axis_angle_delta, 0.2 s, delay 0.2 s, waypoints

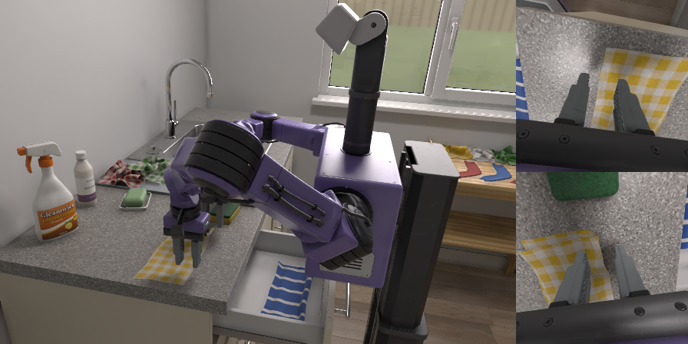R 402 -43 959, 0 0 -100, -100 2 0, 32. L 405 140 959, -1 0 -100, 100 -2 -1, 32. Base. Camera 97 902 1555, 17 -90 -41, -98 -21 4

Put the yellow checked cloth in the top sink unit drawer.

right position: 0.6 0.6 -2.9; rotation: -0.24 0.90 -0.38 1.2
left position: 0.5 0.5 -2.8; rotation: -0.21 0.79 0.57 0.9
base: 0.1 0.0 0.0
